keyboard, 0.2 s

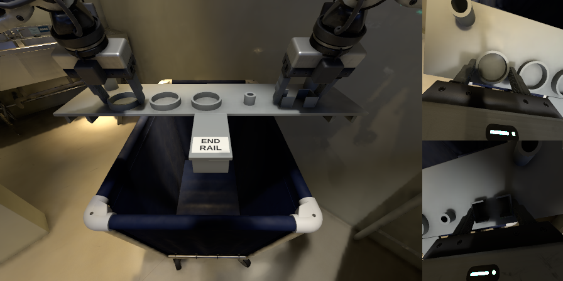R 194 182 350, 0 95 32, 100 0 0, 78. L -201 182 350, 0 94 34, 100 0 1, 71. Base. Head 0 42. Camera 484, 0 67 74, 100 0 0

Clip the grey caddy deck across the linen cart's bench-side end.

R> a2 f13 s2 k1 x10 L> a2 f14 s2 x10
